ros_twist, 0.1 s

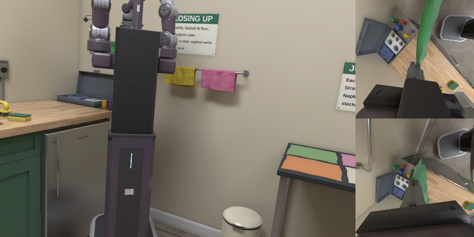R 307 29 1379, 31 -3 -95, -95 8 -31, 3. L 324 193 1376, 31 -3 -95, -95 9 -31, 2. Base. Camera -1644 142 1270, 95 -24 -18, -23 -97 9

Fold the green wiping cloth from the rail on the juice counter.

right_twist: {linear: {x: 0.013, y: -0.001, z: -0.002}, angular: {x: 0.00, y: 0.00, z: 0.00}}
right_gripper: {position: 0.004}
left_twist: {linear: {x: 0.010, y: 0.000, z: -0.002}, angular: {x: 0.00, y: 0.00, z: 0.00}}
left_gripper: {position: 0.004}
cmd_vel: {linear: {x: -0.043, y: 0.009}, angular: {z: 0.57}}
